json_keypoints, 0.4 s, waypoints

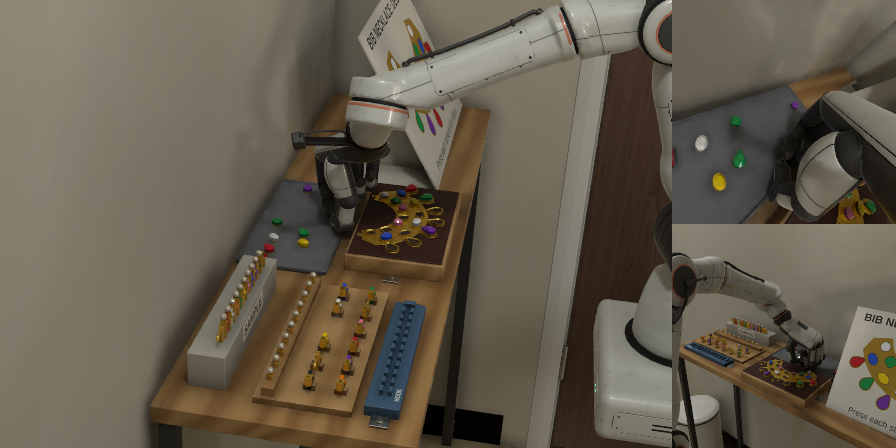R 623 -6 856, -1 -1 -100, 43 -90 1, 0, tips 24 50 155, 26 79 157, 9 61 105, -14 57 94, -30 55 84. Base. Camera 338 1573 1685, 16 -87 -46, -98 -19 4
{"arm": {"points": [623.1, -4.8, 976.2, 618.2, 3.2, 856.1, 626.8, -14.8, 856.3], "thumb": [24.0, 50.2, 155.0], "index": [26.1, 78.5, 157.2], "middle": [8.9, 61.3, 104.9], "ring": [-13.8, 56.8, 93.5], "little": [-30.3, 55.1, 84.2]}, "base": [0.0, 0.0, 0.000]}

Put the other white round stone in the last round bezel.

{"arm": {"points": [618.3, 0.1, 987.0, 613.2, 8.1, 866.9, 621.9, -9.9, 867.0], "thumb": [25.1, 54.0, 153.6], "index": [27.1, 75.3, 155.3], "middle": [8.9, 61.5, 97.0], "ring": [-13.7, 57.1, 86.5], "little": [-29.9, 57.0, 77.7]}, "base": [-0.1, 0.0, 0.000]}
